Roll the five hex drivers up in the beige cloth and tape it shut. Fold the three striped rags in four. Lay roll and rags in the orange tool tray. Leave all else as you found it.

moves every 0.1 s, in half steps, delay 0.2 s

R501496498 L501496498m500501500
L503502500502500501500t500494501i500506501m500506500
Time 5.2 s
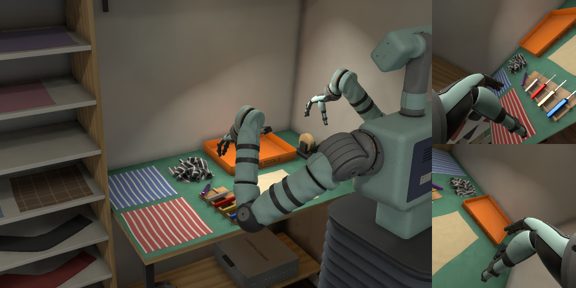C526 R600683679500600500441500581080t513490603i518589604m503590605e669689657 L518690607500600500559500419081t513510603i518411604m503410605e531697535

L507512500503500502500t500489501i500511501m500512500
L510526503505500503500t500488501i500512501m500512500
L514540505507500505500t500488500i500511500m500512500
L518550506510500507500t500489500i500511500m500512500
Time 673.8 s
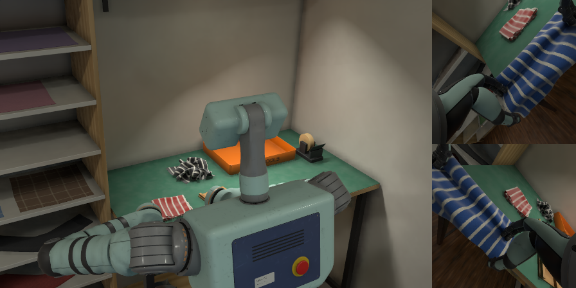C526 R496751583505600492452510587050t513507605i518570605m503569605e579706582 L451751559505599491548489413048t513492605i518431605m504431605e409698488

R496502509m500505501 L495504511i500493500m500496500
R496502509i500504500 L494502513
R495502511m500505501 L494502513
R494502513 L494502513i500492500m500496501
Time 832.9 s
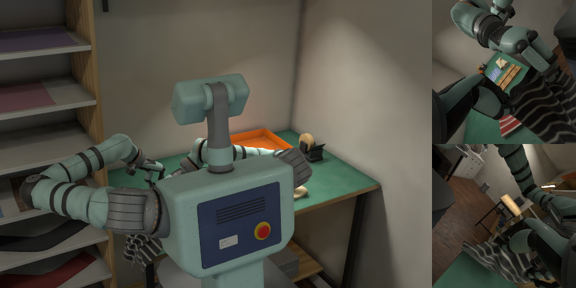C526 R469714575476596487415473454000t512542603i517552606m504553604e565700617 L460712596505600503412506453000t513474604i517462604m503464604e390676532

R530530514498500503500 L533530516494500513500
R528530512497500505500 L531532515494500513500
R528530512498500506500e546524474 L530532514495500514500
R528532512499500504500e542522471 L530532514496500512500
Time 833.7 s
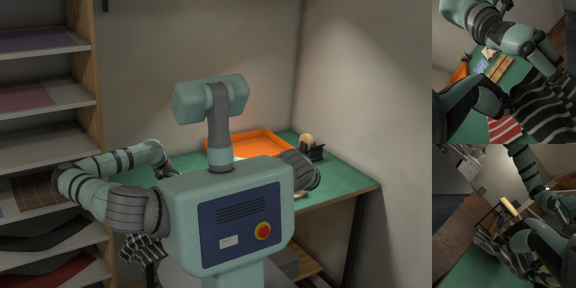C526 R482728582470594483417466456000t512542603i517552606m504553604e584707607 L473727603488599494413487453000t513474604i517462604m503464604e403678548

R510512503499500502500 L514512505498500506500
R504504501 L504504501500500503500
R501500498500500500500
hold
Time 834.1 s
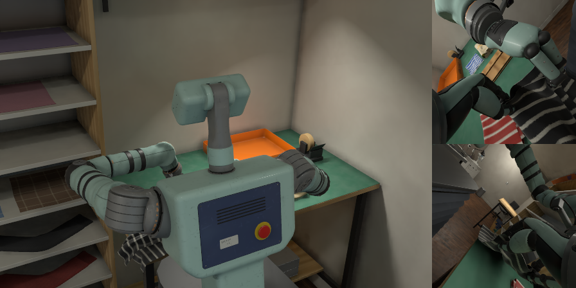C526 R486733584467593482418463456000t512542603i517552606m504553604e590709603 L478732605481598490414479454000t513474604i517462604m503464604e410678553

hold
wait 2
R502500501 L503502500
R503504502499500502500 L506506502499500502500
R508510503 L509510504498500503500
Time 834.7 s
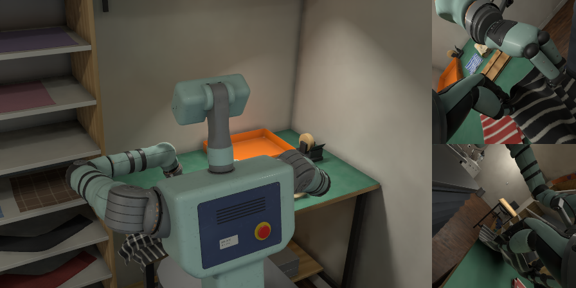C526 R486733584467593482418462456000t512542603i517552606m504553604e591709603 L477732605481598490414479453000t513474604i517462604m503464604e410679553

R513514506500500503500 L515516506499500504500
R514518508499500504500 L517520507498500506500
R514518508 L516520509497500505500
R514518508499500502500 L516520509497500505500
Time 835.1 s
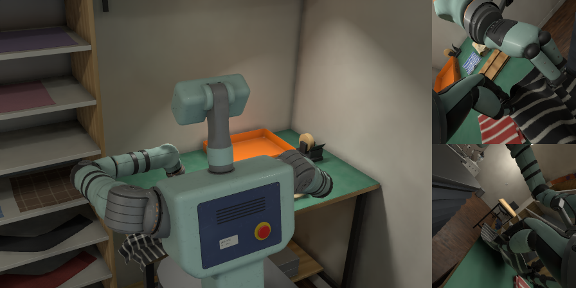C526 R488736586465592481419461456000t512542603i517552606m504553604e594710600 L480736607478597489415476454000t513474604i517462604m503464604e415680556

R514520508499500502500 L516520509498500506500
R514518508499500502500 L514518508498500506500
R513516506499500502500 L513518506499500504500
R511514505500500503500 L513516506499500504500
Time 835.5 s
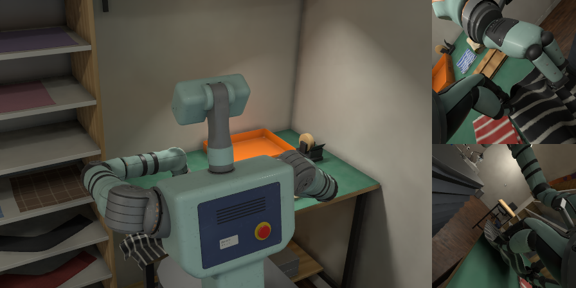C526 R492741588463591480420458457000t512542603i517552606m504553604e597711597 L484741609474596486416471455000t513474604i517462604m503464604e421682559

R509514504 L511514505499500504500
R509512504 L509512504499500504500
R508512503500500500500 L510512503499500504500
R508512503 L510512503498500503500
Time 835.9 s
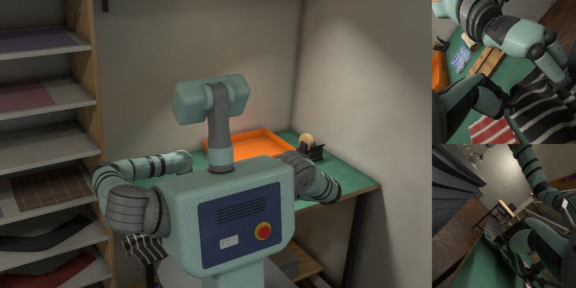C526 R494745590462590480421457457000t512542603i517552606m504553604e598712594 L486745611471594484417467455000t513474604i517462604m503464604e426684561

R508510503499500502500 L508510503498500503500
R506506502 L506508502499500504500
R503504500 L504504501
hold
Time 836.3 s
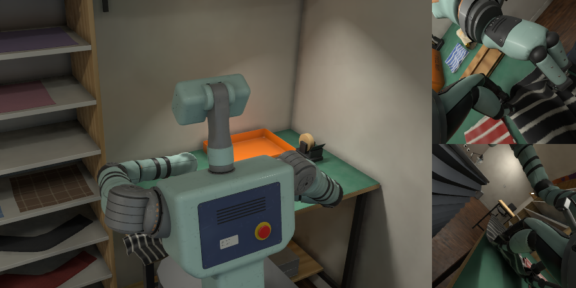C526 R496748591461590479421456457000t512542603i517552606m504553604e599713593 L488748612469593482418464456000t513474604i517462604m503464604e430684562

R501498498
hold
hold
Lt501485495m501504498
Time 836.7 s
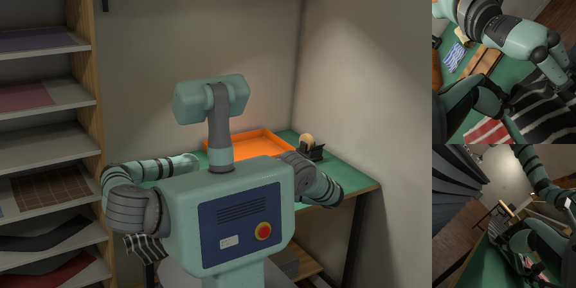C526 R496749591461590479421456457000t512542603i517552606m504553604e600713592 L489749613467593483418463456000t513474604i517462604m503464604e431685562

Rt502504498i500493497m500501500 Lt501490497i500503499m500498500
Rt501488501i500502499m500504501 Lt500500499i501488502m500486501
Rt501477501i500507499m500507501 Lt500507500i500480502m500479501
Rt501476501i500509500m500506501 Lt499509500i500480501m501480501
Rt500484501 Lt499508501i500485499
Rt500494500i500503501 Li500492499
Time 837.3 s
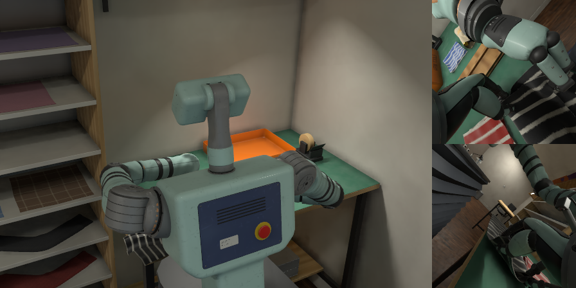C526 R496749591461590479421456457010t513533604i517554605m504557605e600713592 L489749613467593483418463456009t513475604i518453607m502452605e431685562

Lt500501500i500497499
hold
hold
hold
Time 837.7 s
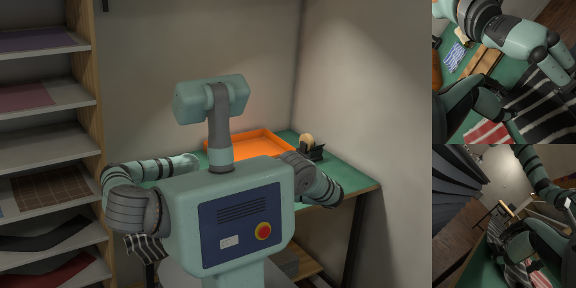C526 R496749591461590479421456457030t513518604i517561606m503560605e600713592 L489749613467593483418463456030t513482604i518439605m503440606e431685562

hold
R500494497 L500494497
hold
L501494498
R500494500
hold
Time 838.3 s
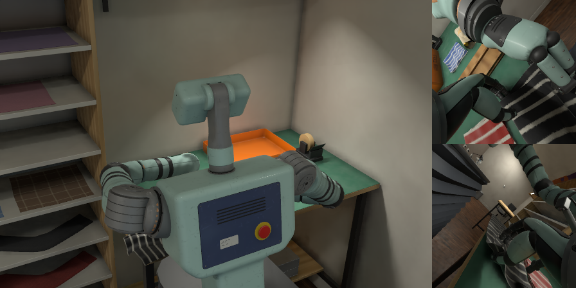C526 R496748591461590479421456457030t513518604i517561606m503560605e600713592 L489749613467593483418463456030t513482604i518439605m503440606e431684562

L498494499
R500496497
R501494498 L501494498
R504494498 L504494498
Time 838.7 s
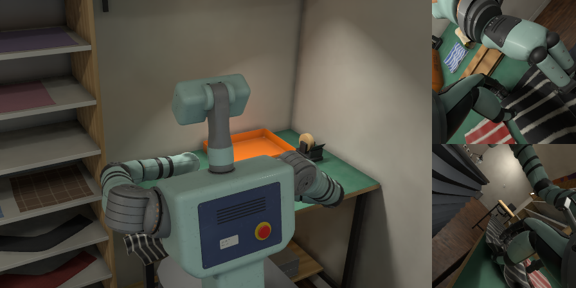C526 R496748591461590479421456457030t513518604i517561606m503560605e600713593 L489748613467593483418463456030t513482604i518439605m503440606e431684562

R507496500 L506494499
R512496504 L508496503
R514496505 L509496504
R514496505 L510496503
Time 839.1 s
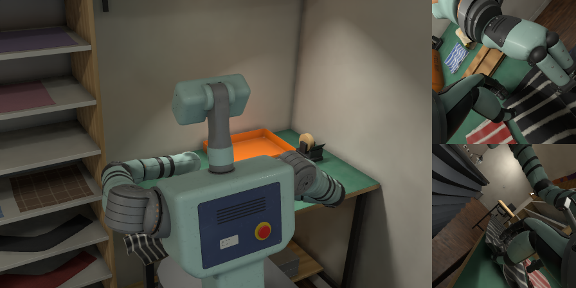C526 R498747592461590479421456457030t513518604i517561606m503561605e601712592 L490748614467593483418463456030t513482604i518439605m503440606e433684563

R514496505 L510496503
R513496506 L510496503500500500500
R513496506 L510496503
R514494505 L510494503
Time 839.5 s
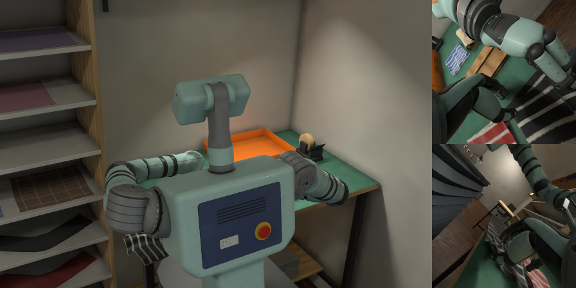C526 R501747594461590479421456457030t513518604i517561606m503561605e603710592 L493748615467593482418463456030t513482604i518439605m503440606e436684564

R510484503 L506484502
R506474502 L504472501
R503464500 L501464498
R501460498 L500460497e498472506
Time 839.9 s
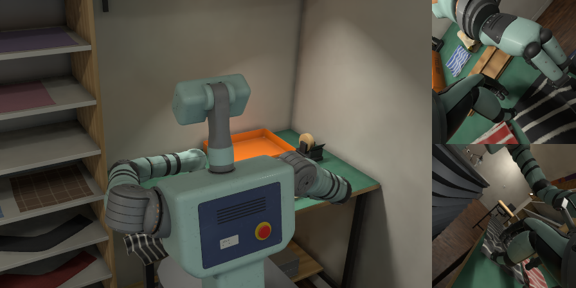C526 R504744595461590479421456457030t513518604i517561606m503561605e605708592 L494745616467593482418463456030t513482604i518439605m503440606e438682565

R500458497 L501456498
R501460498 L501458498
R500474497 L500474497
L500490497
